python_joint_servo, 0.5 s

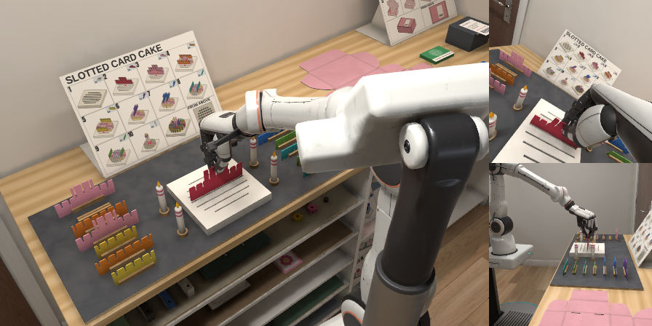R joints 0 -3 122 11 21 -23, 615 48 116, 10 5 -99, 99 9 11, 0, tips 21 57 176, 33 73 178, 9 75 177, -14 61 80, -31 60 72. Torso joints 440. Base. Camera -227 401 914, 67 -34 -66, -49 -87 -4
arm.servo_j([-0.005, -0.055, 2.132, 0.188, 0.375, -0.397])
arm.gripper.move(0.000)
arm.move_thumb(0.021, 0.057, 0.176)
arm.move_index(0.033, 0.073, 0.178)
arm.move_middle(0.009, 0.075, 0.177)
arm.move_ring(-0.014, 0.061, 0.080)
arm.move_little(-0.031, 0.060, 0.072)
torso.move(0.440)
base.move(0.000, 0.000, 0.000)

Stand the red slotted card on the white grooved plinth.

arm.servo_j([0.009, -0.048, 2.144, 0.273, 0.361, -0.463])
arm.move_thumb(0.025, 0.087, 0.164)
arm.move_index(0.030, 0.058, 0.171)
arm.move_middle(0.008, 0.063, 0.171)
arm.move_ring(-0.014, 0.061, 0.079)
